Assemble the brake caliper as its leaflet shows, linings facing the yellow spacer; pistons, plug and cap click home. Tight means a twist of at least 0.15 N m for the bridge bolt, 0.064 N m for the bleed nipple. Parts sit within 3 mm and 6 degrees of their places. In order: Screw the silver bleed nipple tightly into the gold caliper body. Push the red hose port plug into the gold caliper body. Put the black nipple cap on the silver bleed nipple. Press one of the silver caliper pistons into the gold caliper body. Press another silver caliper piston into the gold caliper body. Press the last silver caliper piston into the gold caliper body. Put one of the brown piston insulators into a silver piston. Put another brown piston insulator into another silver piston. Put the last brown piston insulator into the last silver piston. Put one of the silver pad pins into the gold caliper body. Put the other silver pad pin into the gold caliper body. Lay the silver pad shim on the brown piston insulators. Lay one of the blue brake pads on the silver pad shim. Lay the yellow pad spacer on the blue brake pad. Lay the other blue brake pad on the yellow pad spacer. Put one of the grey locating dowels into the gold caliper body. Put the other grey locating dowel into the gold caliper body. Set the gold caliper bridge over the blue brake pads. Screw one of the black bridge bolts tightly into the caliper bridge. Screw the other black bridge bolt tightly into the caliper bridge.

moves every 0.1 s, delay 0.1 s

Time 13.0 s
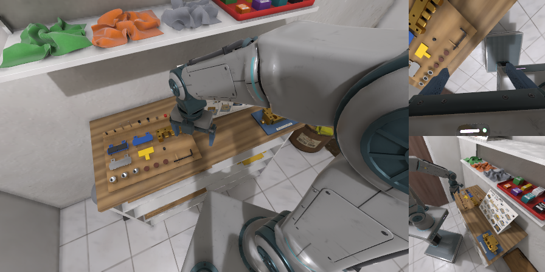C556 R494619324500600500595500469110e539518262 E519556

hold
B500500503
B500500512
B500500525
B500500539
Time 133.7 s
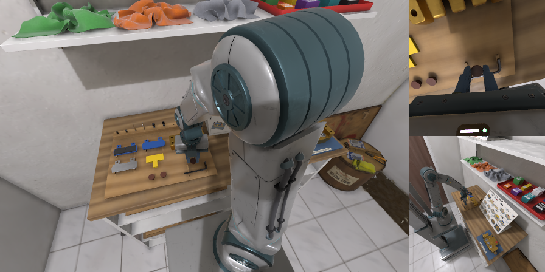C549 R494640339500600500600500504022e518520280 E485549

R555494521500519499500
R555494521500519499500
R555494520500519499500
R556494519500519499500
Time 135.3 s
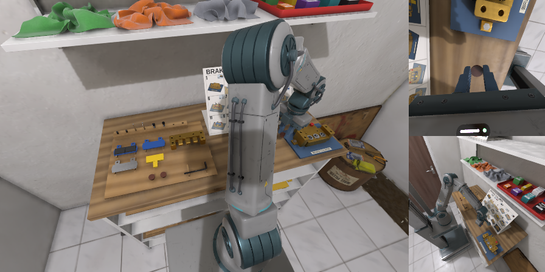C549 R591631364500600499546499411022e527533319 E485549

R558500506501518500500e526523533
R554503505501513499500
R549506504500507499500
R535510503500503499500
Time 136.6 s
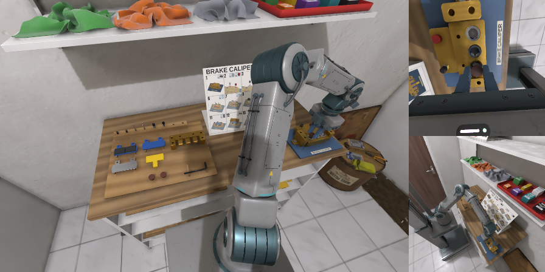C549 R619636367501600499527499404022e543546334 E485549

R500505500
R500506500
R500506500
R500506500
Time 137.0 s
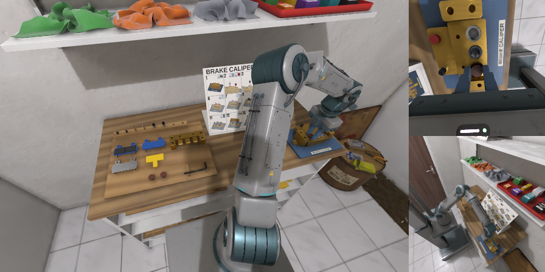C549 R619638367500600500527500404022e544547335 E485549

R500506500
R500505500
hold
hold
R499501500
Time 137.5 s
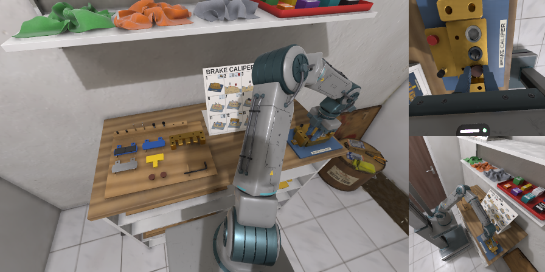C549 R619640367500600500527500404022e544548336 E485549

R499500500500500500511
hold
hold
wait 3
R500496500
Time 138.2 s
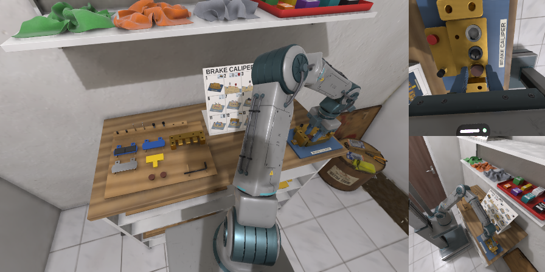C549 R619640367500600500527500404033e544547335 E485549

R498491500
R488485499500499500500
R475483498500497500503
R459486496500491500500
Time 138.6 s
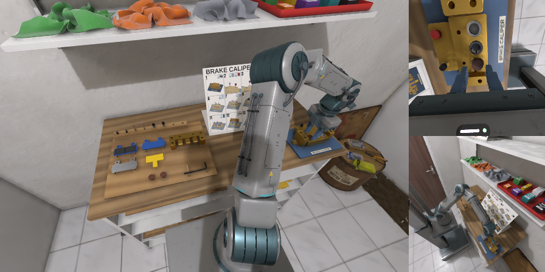C549 R615636367500600500528500404035e542546334 E485549

R449491494500486500500e466477475
R443495493500483500500
R442497493500483500500
R443499492500483500500
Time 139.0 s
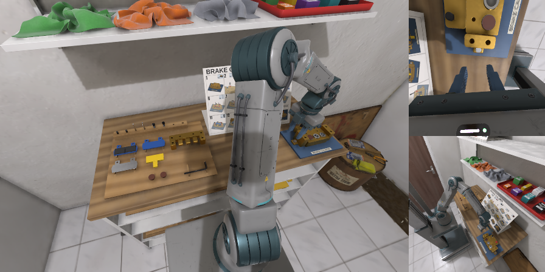C549 R592632365500600500549500413036e527534320 E485549

R444500491499482500500
R443501490499482500500
R444501490500483500500
R444501489500483501500
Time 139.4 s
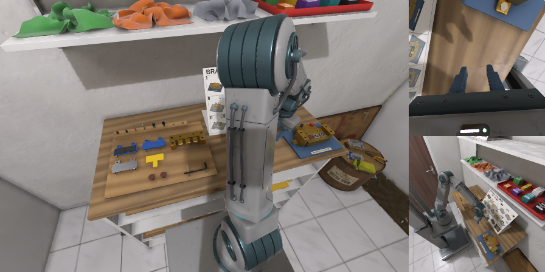C549 R571633361501600500567499426036e521528308 E485549

R444501488500483501500e496489466
R444502487500483500500
R444502487500483500500
R445502486499482501500
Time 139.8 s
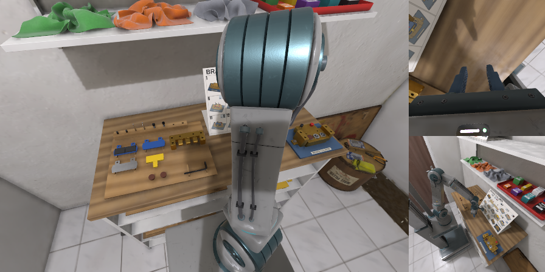C549 R548634356501600501583500444036e520523293 E485549

R445502485499482501500
R445502484500483500500
R445502483500483500500
R445502483500483501500
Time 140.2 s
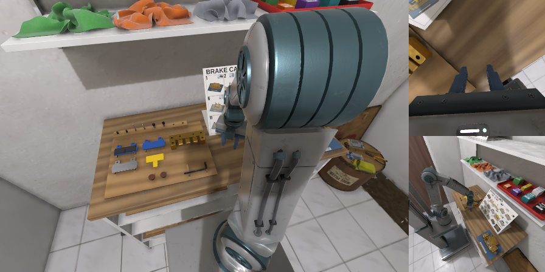C549 R525635350501600500594499467036e523520283 E485549

R445503482500483501500
R446503481500482500500
R446503480500482500500
R446504480499483501500
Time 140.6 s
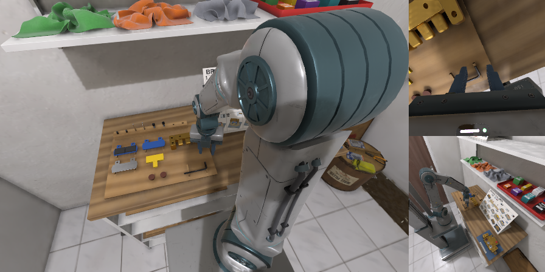C549 R502636343501600501600499492036e524520280 E485549

R447504479499483501500
R447505479500483501500
R448506478500484500500
R452508479500488500500
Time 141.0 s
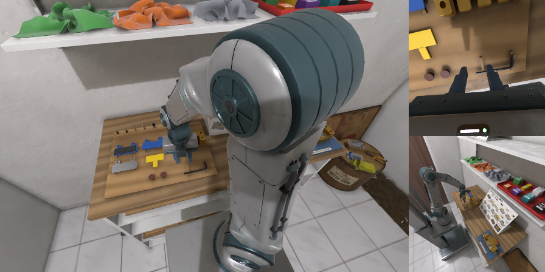C549 R480638334500600501599499516036e518520279 E485549

R457510481500494501500
R468510486500498501500e477505498
R480510490
R490506495
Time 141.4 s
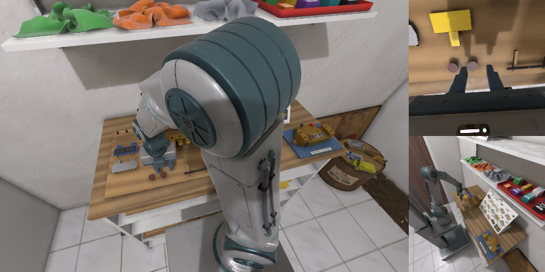C549 R464641327501600501597499524036e508522279 E485549

R497502499
hold
hold
R501507501
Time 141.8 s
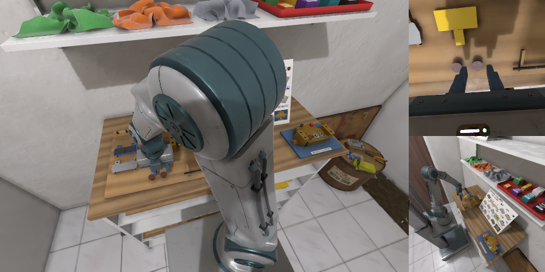C549 R463643327500600501597499524036e505523279 E485549

R501514501
R501515500499500500500
R501510500
R501504500
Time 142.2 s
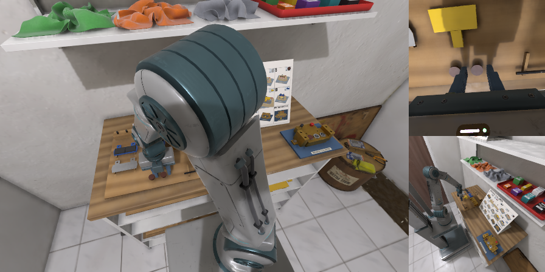C549 R463647327500600500597500524036e502524280 E485549

hold
hold
R500500500500500500464
hold
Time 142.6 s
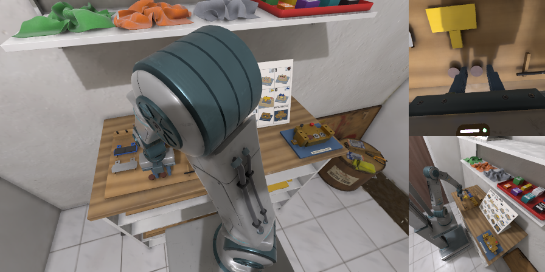C549 R463648327500600500597500524036e501524281 E485549

hold
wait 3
R500499500
R501497501
R509493504
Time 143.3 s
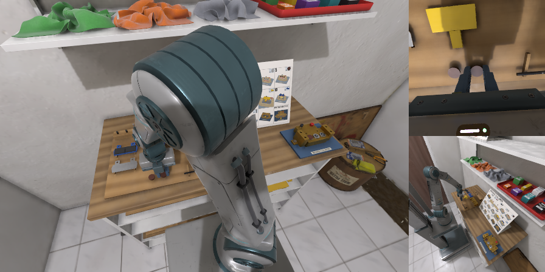C549 R463648327500600500597500524022e501524281 E485549

R519490509500501500500
R533488515500506500500
R543489520500512500500
R550490521500516500500
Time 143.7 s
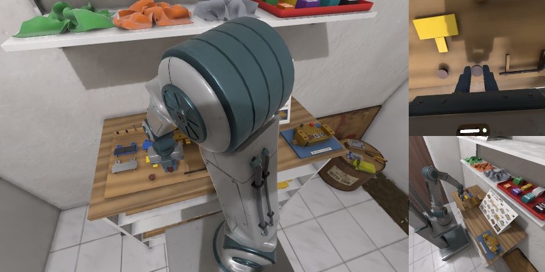C549 R473644331500600500598500519022e507523281 E485549

R553492520500516500500
R554493519500516499500
R554494518500516499500
R554494518500517499500
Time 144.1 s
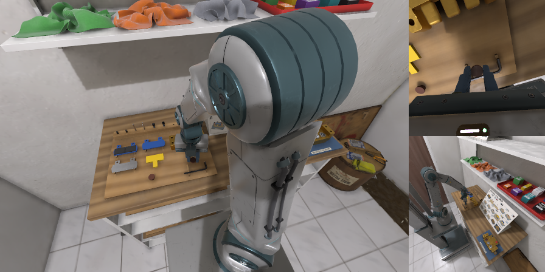C549 R495640339500600500600500496022e517521281 E485549

R554495517500517499500
R555495516500516499500
R555495516501516499500
R555495515501517499500
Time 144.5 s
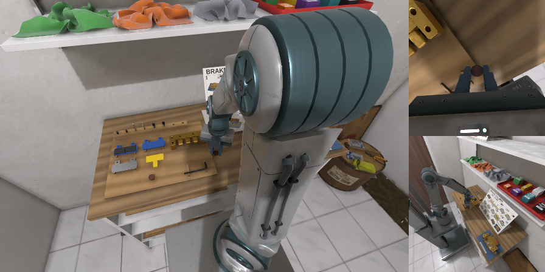C549 R517638346500600499596500472022e523520282 E485549

R555495515500517500500e495502511
R555495515500516500500
R555495515500516499500
R555495514500516499500
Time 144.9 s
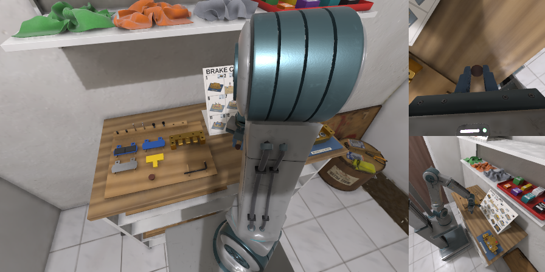C549 R540636352499600500587500451022e522521286 E485549

R555495513500516499500
R555496513500517499500
R556496512500517500500
R556496512500516500500
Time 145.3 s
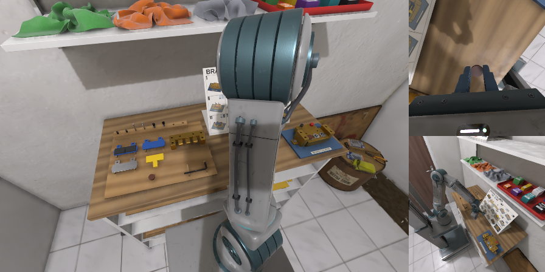C549 R563634357500600500572500431022e520524298 E485549

R556495512500516500500
R555496512500516499500
R556497512500517499500e515519539
R556497511500517499500e520521538
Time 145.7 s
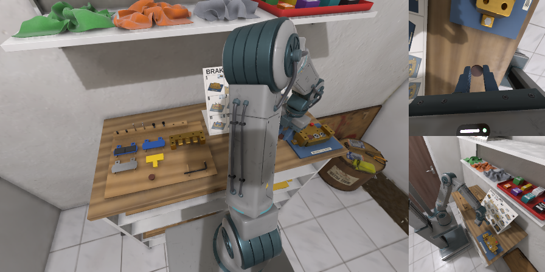C549 R586632362500600499555499416022e524530313 E485549

R556498511501516500500e525523535
R556499511501516500500e530524531
R555500511500515499500
R551503510500510499500
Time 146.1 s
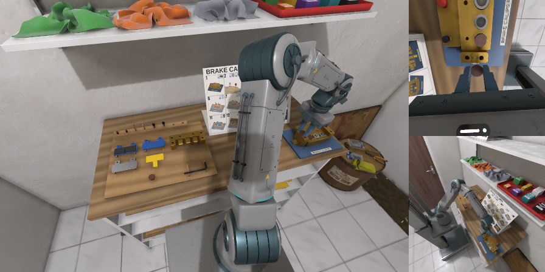C549 R609631366500600499533500406022e534540328 E485549

R545507508
R533510506501501500500
R520512504
R508508502
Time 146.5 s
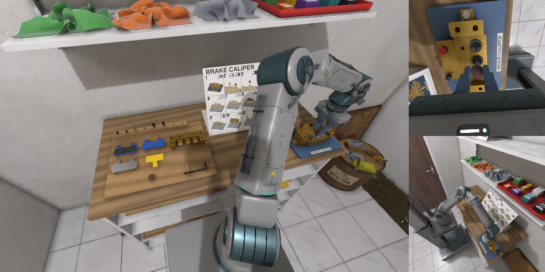C549 R625634370500600499527499404022e547549336 E485549

hold
hold
hold
R500500500
R500501499
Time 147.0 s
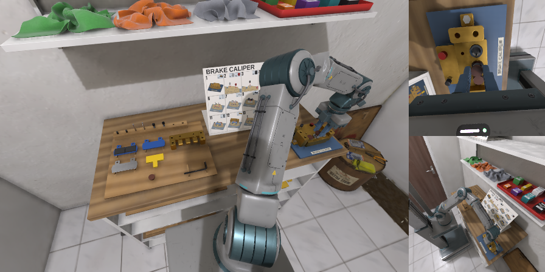C549 R627636370500600500527500404022e550550337 E485549

R500503499
R500505499500501500500
R500506500
R500506500
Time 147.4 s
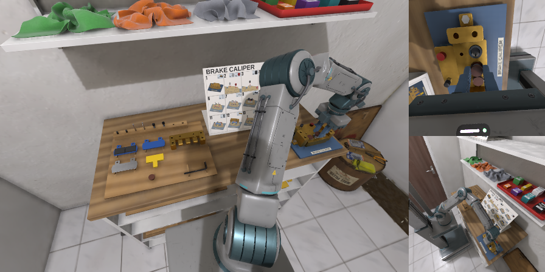C549 R627637369500600500527500404022e550551337 E485549

R500506500
R500506499
R500506500
R500504500
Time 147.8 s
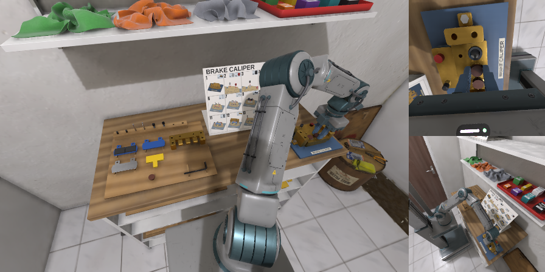C549 R627640369500600500527500404022e550552338 E485549

hold
hold
R500501500
R500500500500500500511
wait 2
